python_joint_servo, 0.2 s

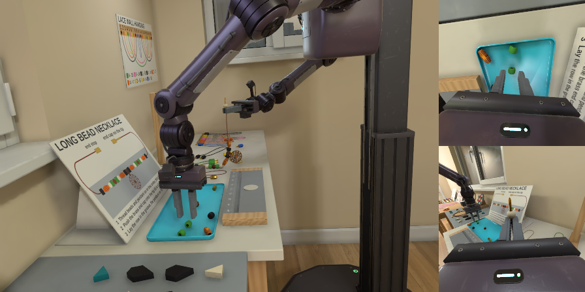R joints -34 52 -13 111 1 32 -149, 413 -174 228, 71 70 0, 70 -71 -1, 4. L joints 74 45 -116 70 -52 1 17, 495 341 46, 0 0 -100, 98 -20 0, 26. Torso joints 836. Base. Camera 305 1141 417, 11 -96 -24, -99 -9 -8
right.servo_j([-0.590, 0.902, -0.235, 1.944, 0.019, 0.551, -2.594])
right.gripper.move(0.004)
left.servo_j([1.299, 0.790, -2.022, 1.230, -0.900, 0.022, 0.290])
left.gripper.move(0.026)
torso.move(0.836)
base.move(0.000, 0.000, 0.000)

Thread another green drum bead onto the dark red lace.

right.gripper.move(0.000)
left.servo_j([1.262, 0.757, -2.024, 1.183, -0.875, 0.020, 0.286])
